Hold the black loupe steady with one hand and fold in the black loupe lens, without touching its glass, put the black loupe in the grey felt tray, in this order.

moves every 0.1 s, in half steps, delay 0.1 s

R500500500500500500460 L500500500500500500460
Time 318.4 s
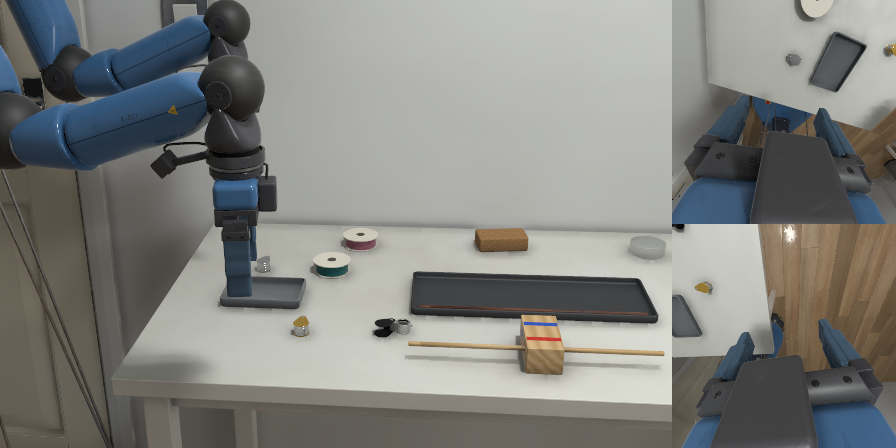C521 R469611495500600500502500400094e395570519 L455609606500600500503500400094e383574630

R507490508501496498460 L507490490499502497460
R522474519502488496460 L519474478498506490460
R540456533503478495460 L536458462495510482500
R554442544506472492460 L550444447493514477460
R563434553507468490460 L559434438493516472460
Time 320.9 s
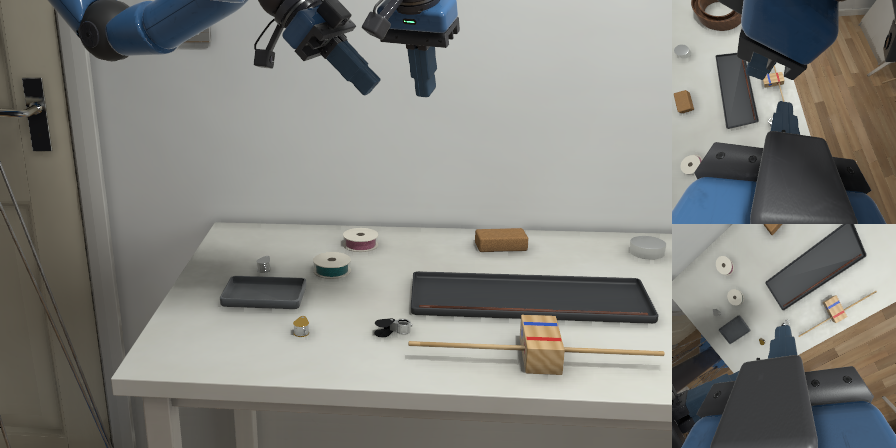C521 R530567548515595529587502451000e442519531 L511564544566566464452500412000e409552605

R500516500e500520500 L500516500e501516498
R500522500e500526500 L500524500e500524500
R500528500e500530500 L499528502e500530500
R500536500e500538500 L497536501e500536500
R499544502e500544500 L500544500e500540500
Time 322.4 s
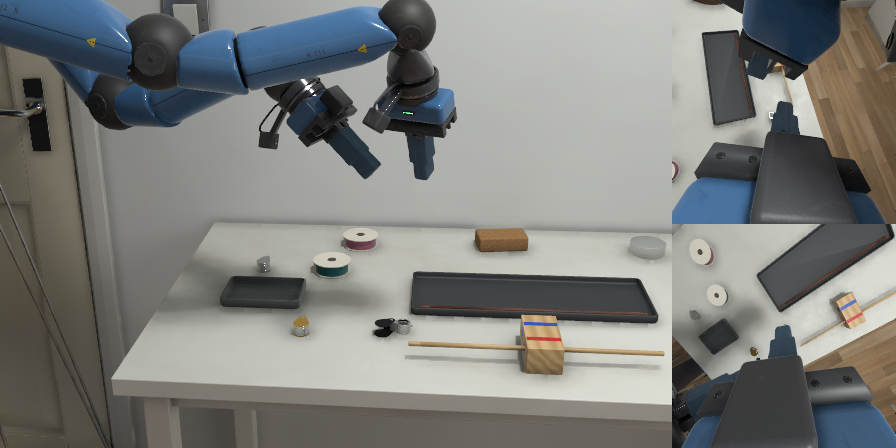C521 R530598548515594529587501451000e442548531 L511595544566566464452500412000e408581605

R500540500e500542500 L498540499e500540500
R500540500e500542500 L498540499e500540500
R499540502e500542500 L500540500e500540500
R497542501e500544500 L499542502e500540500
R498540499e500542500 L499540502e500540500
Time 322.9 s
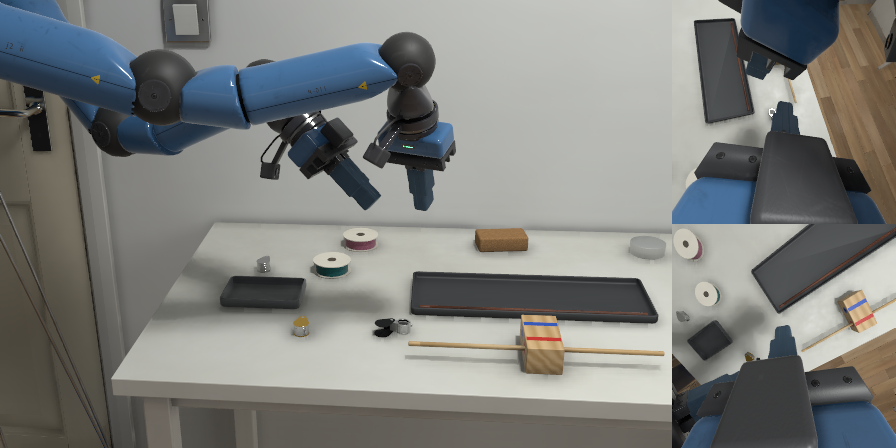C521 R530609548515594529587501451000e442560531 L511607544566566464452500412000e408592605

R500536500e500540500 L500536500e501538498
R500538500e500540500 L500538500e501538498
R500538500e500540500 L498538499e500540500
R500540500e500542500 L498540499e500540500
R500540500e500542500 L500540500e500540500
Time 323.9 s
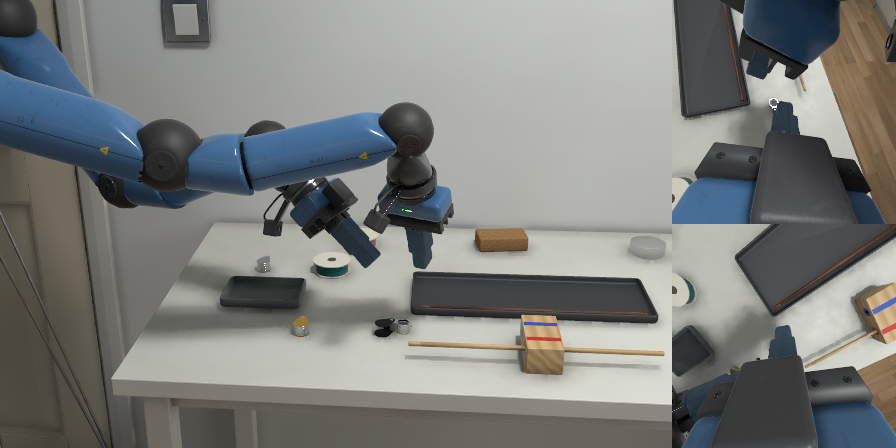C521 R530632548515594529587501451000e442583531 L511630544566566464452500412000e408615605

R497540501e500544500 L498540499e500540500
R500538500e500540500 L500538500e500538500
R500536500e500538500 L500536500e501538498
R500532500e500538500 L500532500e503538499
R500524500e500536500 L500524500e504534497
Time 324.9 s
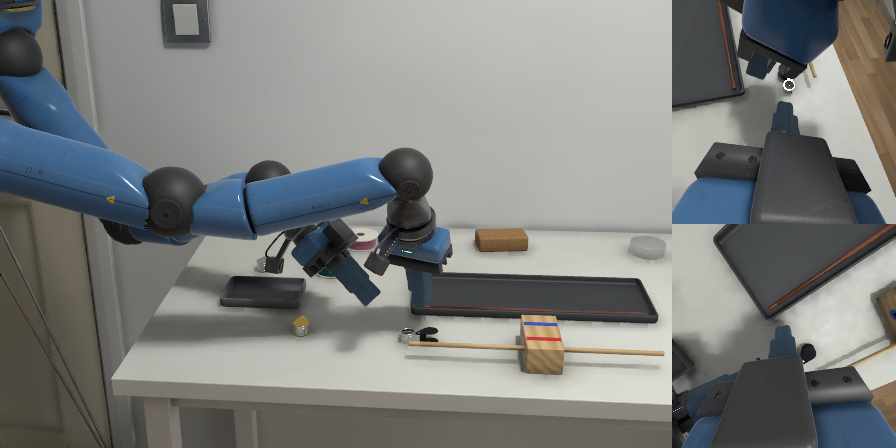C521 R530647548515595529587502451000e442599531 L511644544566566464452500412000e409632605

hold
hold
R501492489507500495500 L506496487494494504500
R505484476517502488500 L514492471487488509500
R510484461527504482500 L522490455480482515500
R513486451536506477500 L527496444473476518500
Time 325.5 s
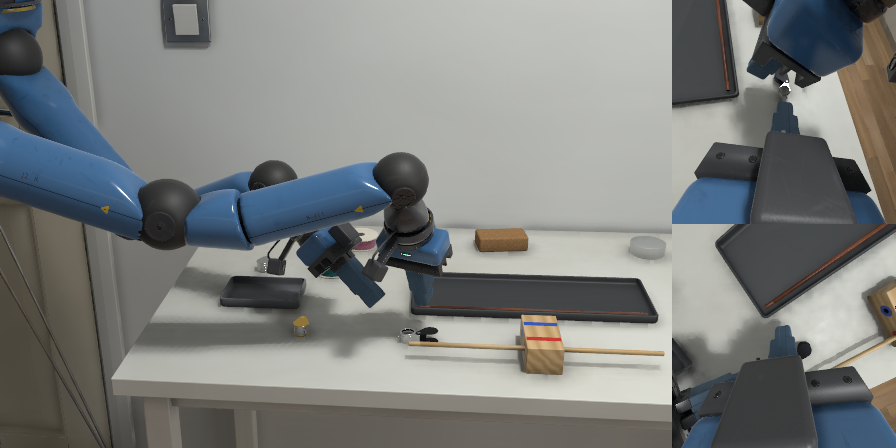C521 R531644545521591537587500450000e440603528 L513643540565567463458491410000e410629603

R511504454537506478500 L528512447471474519500
R509522462535506479500 L524528456473476518500
R507532481526504484500 L512536475480482513500
R504532495514502489500 L504536493488488507500
R501524503507502495500 L500530500
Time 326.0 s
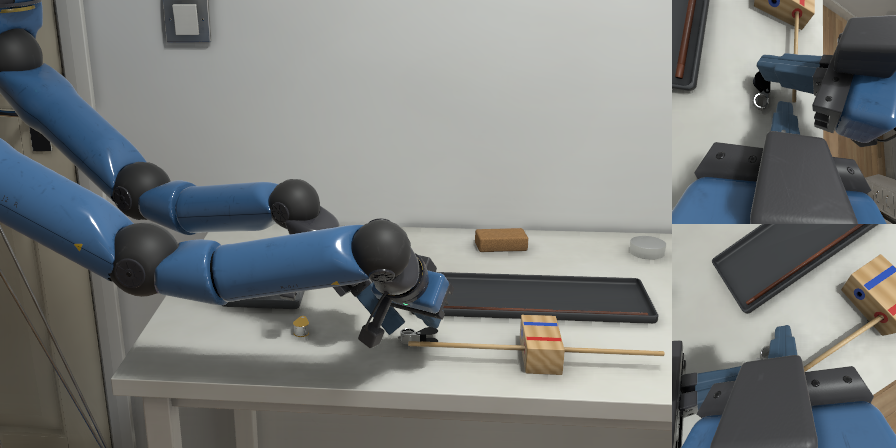C521 R534649535538571559584500446000e434614516 L519649528562568461480466408000e417617596

R497516501 L499518502497500501500
R498514499 L500508500
hold
hold
hold
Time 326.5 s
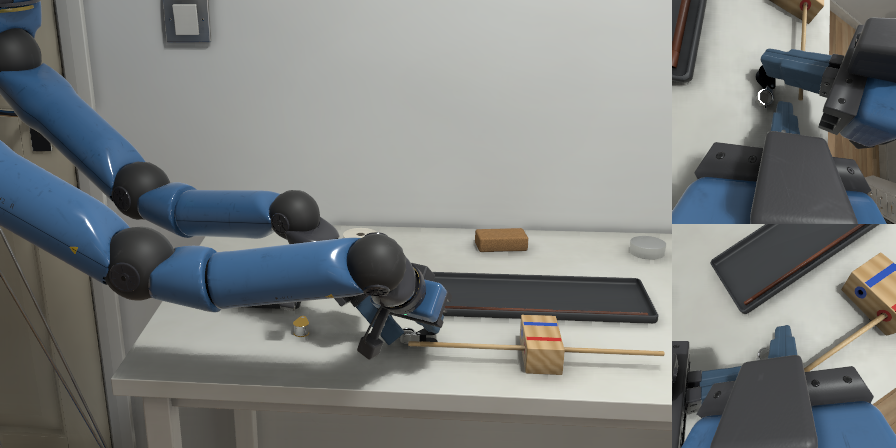C521 R534650535540568561584499445000e432615516 L519652528562568461481464409000e417617596

R497514501
hold
hold
L503502499
R499514502
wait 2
L504504502500498500500
L506508505500496500500
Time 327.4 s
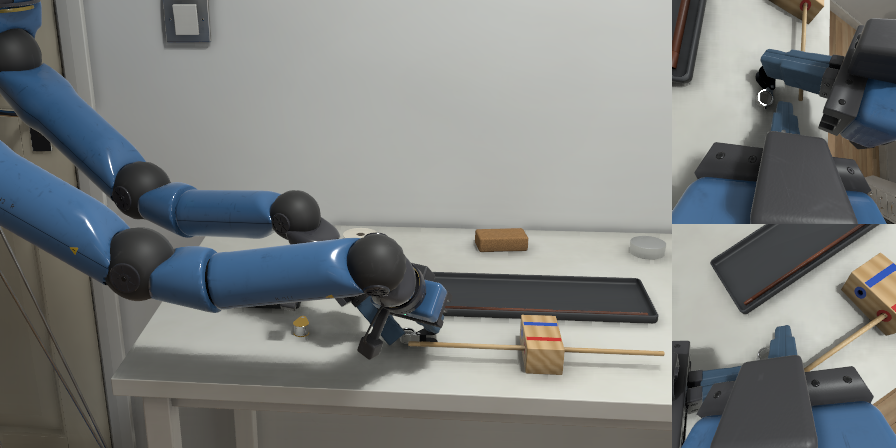C521 R534650535540568561584499445000e432615516 L519652528562568461482464409000e417617596

L507508512497492501500
L509504522495488502500
L512502526494486504500
L516502526493484505500
L522504524494484504500
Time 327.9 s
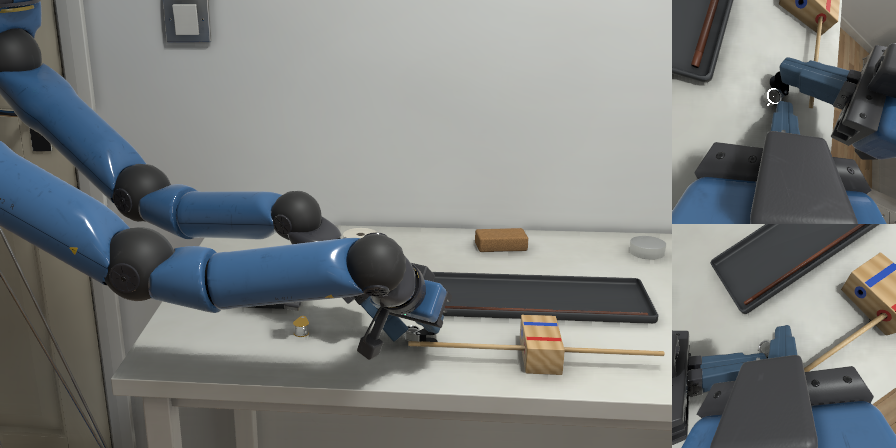C521 R534650535540568561584499445000e432615516 L521653533565567464491460409000e417619598

L524504523495486502500
L523502520495490502500
L524502519496492503500
L526502515496492503500
L527502513495490502500
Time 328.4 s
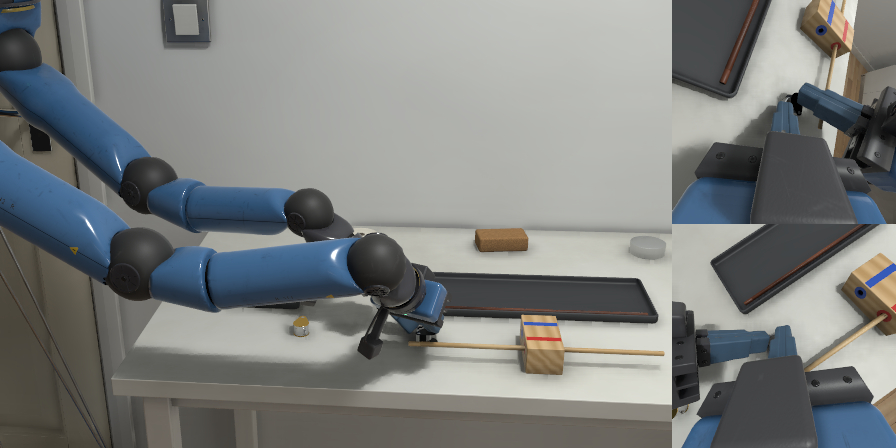C521 R534650535540568561584499445000e432615516 L528653539567567468502455411000e420616599

L526502506495490502500
L523502498496492503500
L516500494496492503500
L512500493
L508500493499498502500
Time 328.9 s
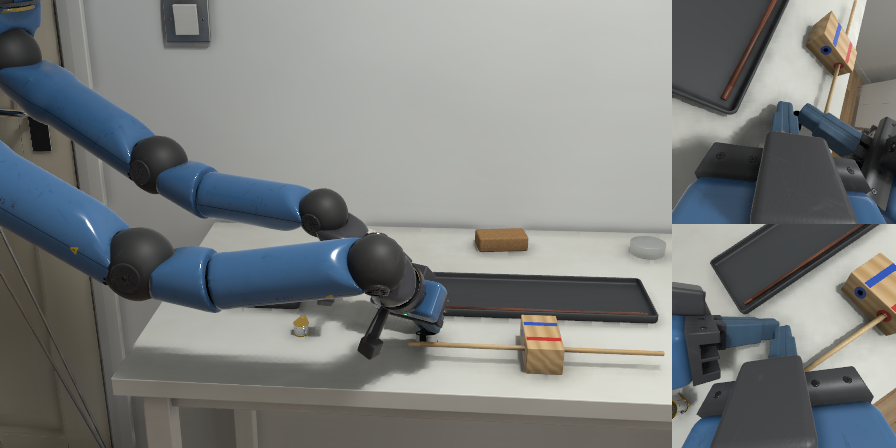C521 R534650535540568561584499445000e432615516 L533653540568567471511452413000e425607597

hold
hold
R499506502 L501498503
R499500502 L499494511
R500498500496502503500 L500486513
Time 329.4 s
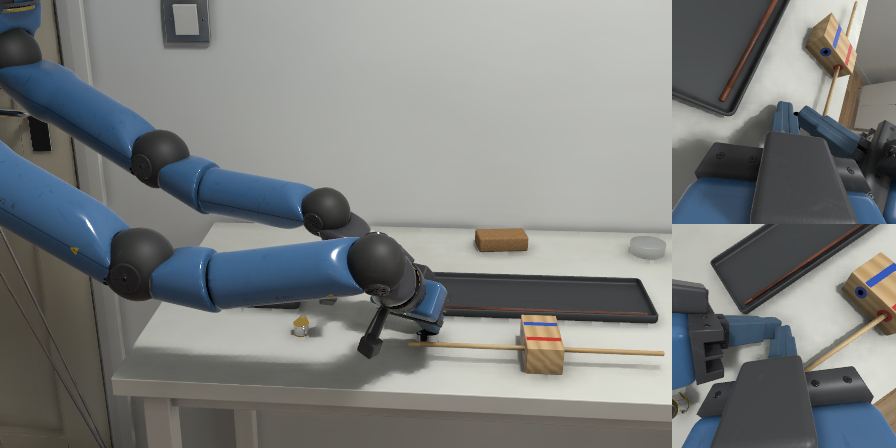C521 R534650535540569561584499445000e432615516 L534653540568568471511452413000e426604597

R500496500496506505500 L504474515
R498492499492512507500 L513458528
R499488497488516510536 L522448546500500500540
R498490499488518510500 L530446557500500500540
R498490499488518512500 L534448563500500500540
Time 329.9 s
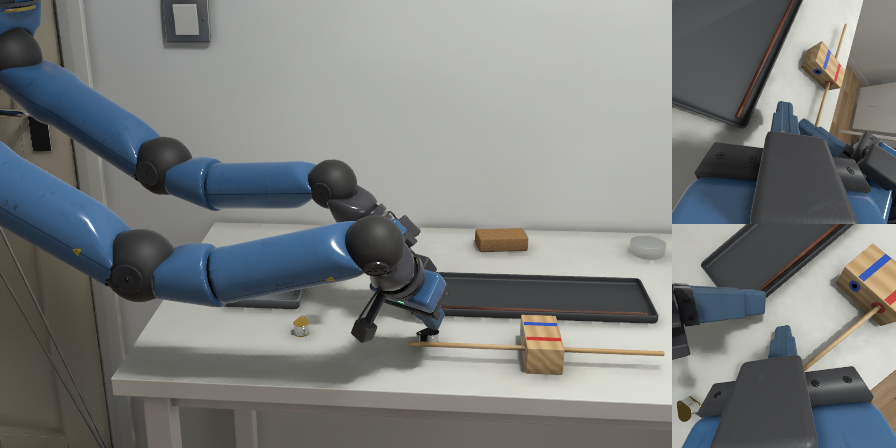C521 R534648534541575552578501437000e432617518 L537643548568568471511452413000e426608601

R497492501486520511500 L537450565500500500540
R496492503487518509500 L536452567500500500540
R495498502489514508500 L536454568500500500540
R496498503492512507500 L535456566501500498540
L529466554500500500537
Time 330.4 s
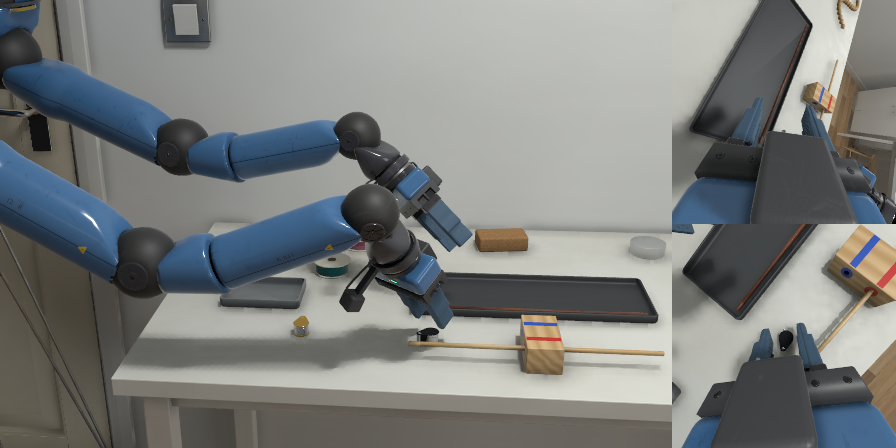C521 R533647535541584536567500425036e432618522 L547630567568567471511451413064e432602610

R499500502 L520476536
L511488519
L502496505
hold
hold
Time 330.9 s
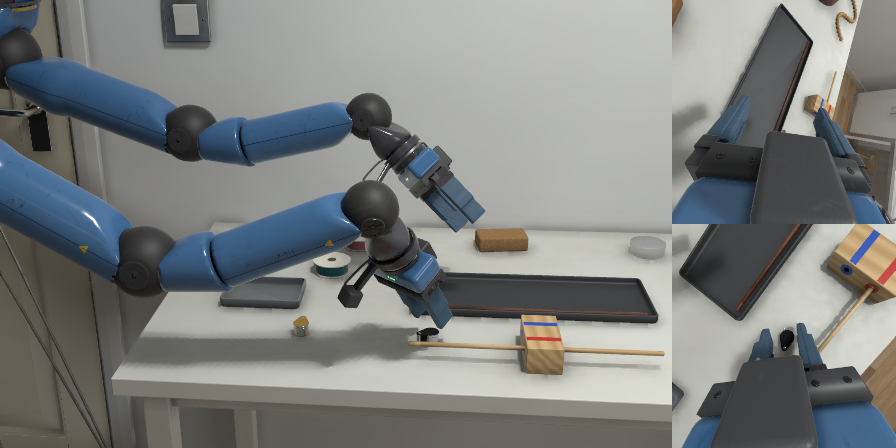C521 R533647535541585534565499424036e432618523 L551625574568567471511451413094e436598614

hold
L500500500
R500504500500502500500
R501514498500504500500
R501524498500506500500
R501530498500506500500
R500526500500504500492
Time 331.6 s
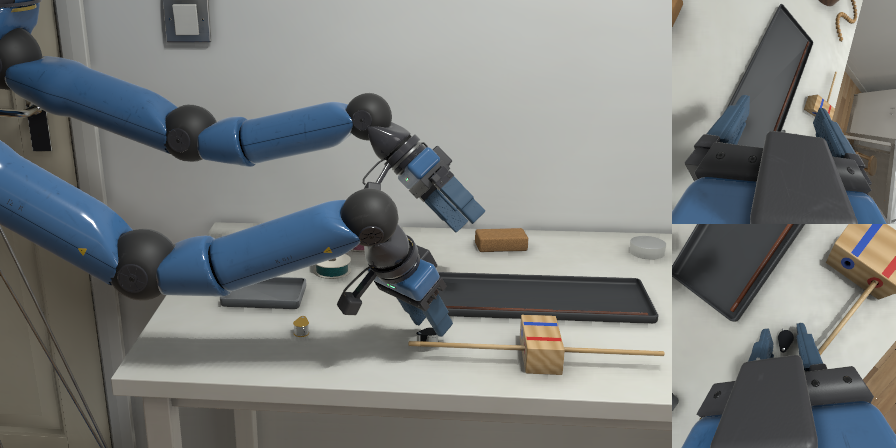C521 R533651535542585533563499422036e431619524 L551625574568567471511451413094e436597614

R500518500
R500508500
R500502500
hold
R499498502500500500491
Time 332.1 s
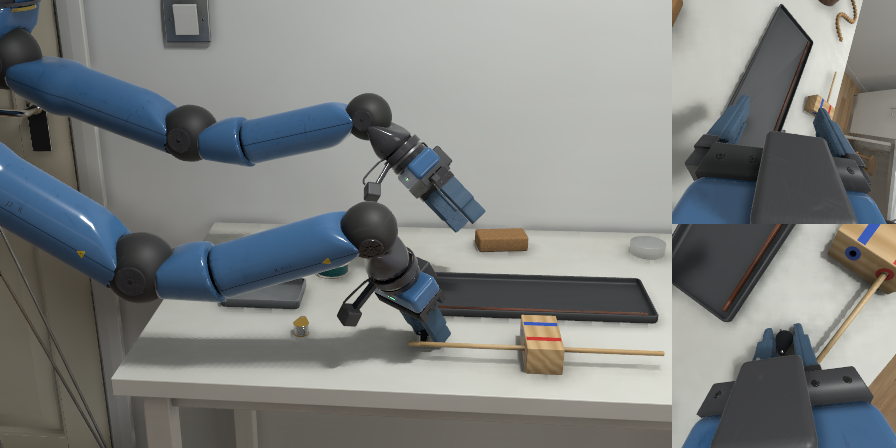C521 R533654535542585533562500421028e431620524 L551625574568567471511451413094e436597614

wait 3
R500500500500500500495
hold
hold
R495486502
R488472507
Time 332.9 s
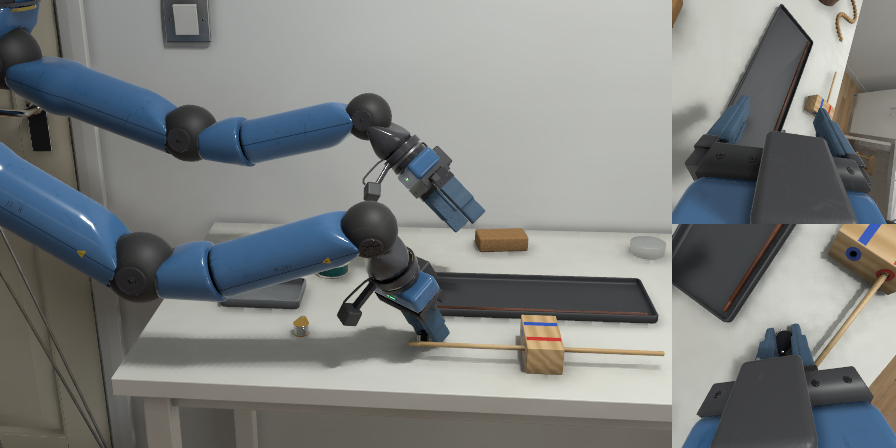C521 R533654535542585533562500421023e431620524 L551625574568567471511451413094e436598614

R467462522
R443458535
R428464543
R423472549
R419482552
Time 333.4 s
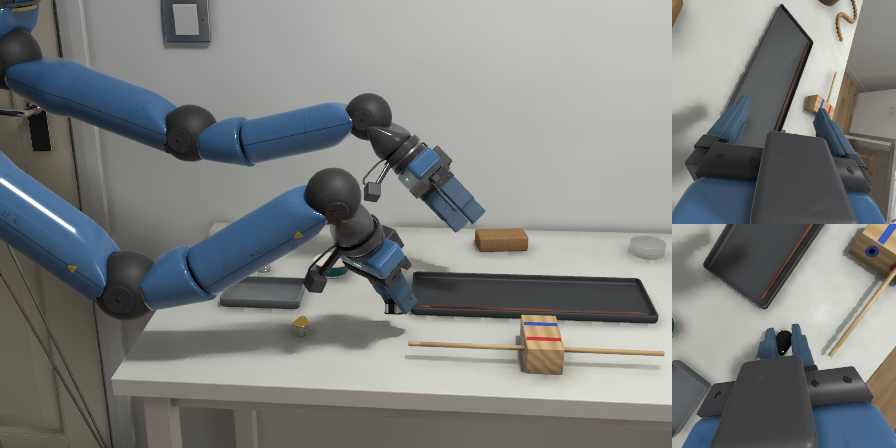C521 R520644543543585532562499421023e424628527 L551625574568567471511451413094e436597614

R416488553
R416492553
R416494553
R416498553
R416502553
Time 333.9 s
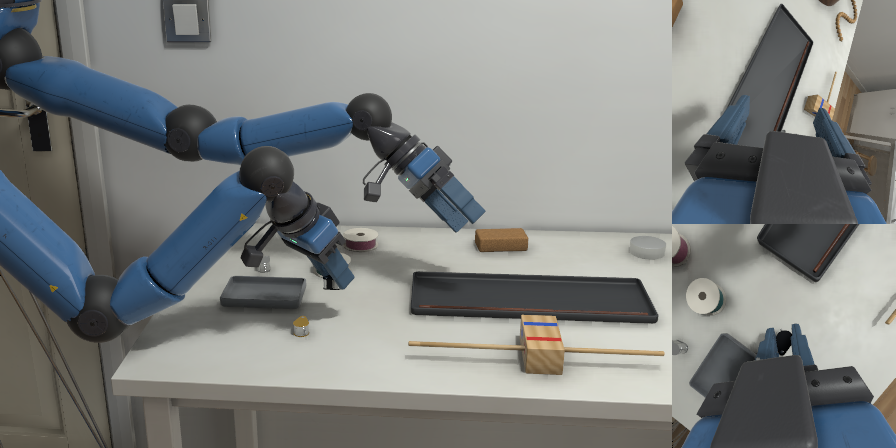C521 R497641558543585532562499421023e411641534 L551625574568567471511451413094e436597614

R416506553
R418510554
R422516551
R429522545
R448522533
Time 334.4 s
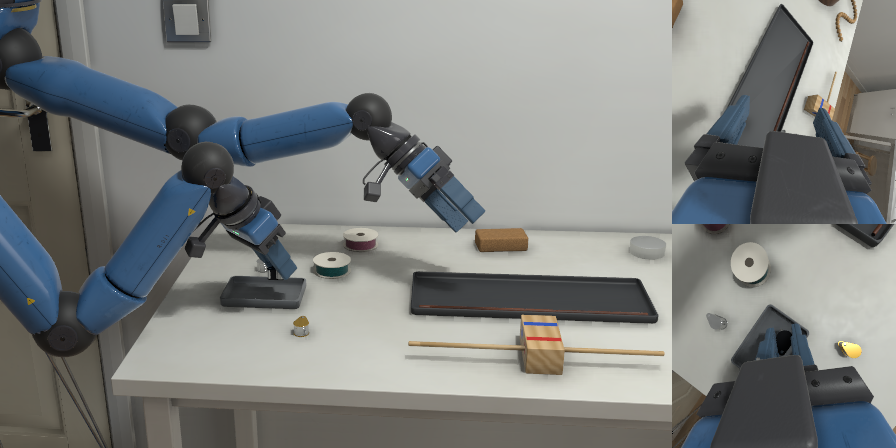C521 R475644572542585532562499421023e396650540 L551625574568567471511451413094e436597614

R469518518
R487512509
R496504503
hold
hold
R500510500
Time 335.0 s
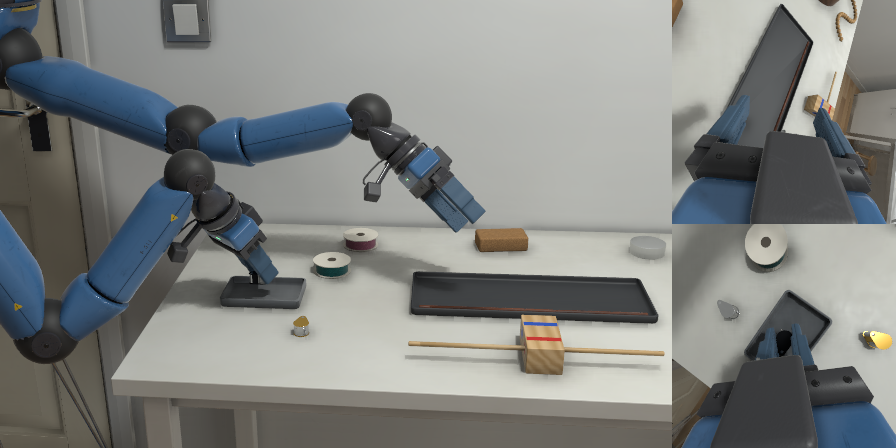C521 R469647576542585533562500421023e389653541 L551625574568567471511451413094e436598614

R500520500
R500524500
R500522500500500500515
R498516499
R500508500
